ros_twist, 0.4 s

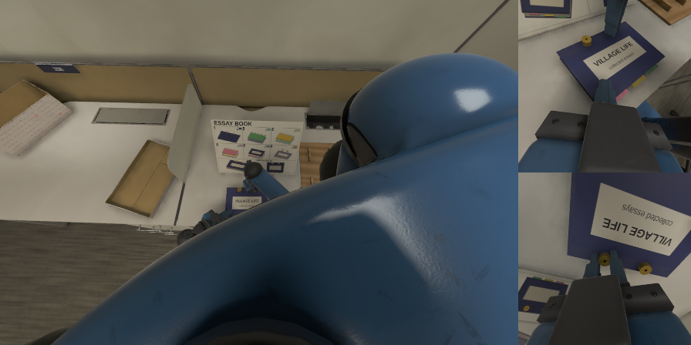R 319 -170 789, 0 0 -100, 13 99 0, 21. L 292 0 792, 14 -81 -56, -99 -17 -1, 0. Base. Head -34 66. Camera 78 -33 1635, 33 -22 -92, -56 -83 0

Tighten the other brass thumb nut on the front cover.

right_twist: {linear: {x: 0.000, y: 0.000, z: 0.000}, angular: {x: 0.00, y: 0.00, z: -0.72}}
right_gripper: {position: 0.000}
left_twist: {linear: {x: 0.000, y: 0.000, z: 0.000}, angular: {x: 0.00, y: 0.00, z: 0.00}}
left_gripper: {position: 0.000}
cmd_vel: {linear: {x: 0.000, y: 0.000}, angular: {z: 0.000}}
head: {pan: 0.00, tilt: 0.00}
